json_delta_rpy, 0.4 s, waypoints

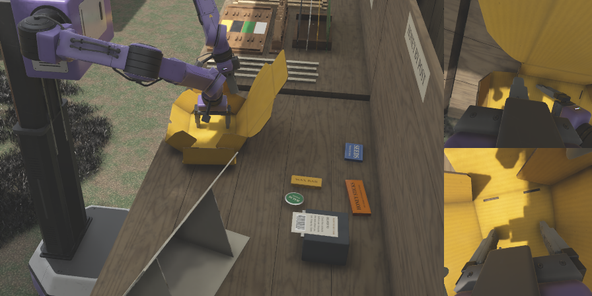R 484 54 19, -4 34 -94, 99 12 0, 91. L 543 147 105, 29 3 -96, 12 -99 0, 0. Base. Camera 750 -1527 1011, -12 82 -56, 99 15 0

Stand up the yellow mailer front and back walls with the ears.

{"right": {"position": {"x": -0.1, "y": 0.0, "z": -13.7}, "rotation": {"roll": -0.4, "pitch": -0.3, "yaw": -0.2}}, "left": {"position": {"x": -29.4, "y": -6.4, "z": -22.0}, "rotation": {"roll": -0.4, "pitch": 3.5, "yaw": 0.0}}, "base": {"forward": 0.1, "left": 0.0, "turn_left": 0.0}}
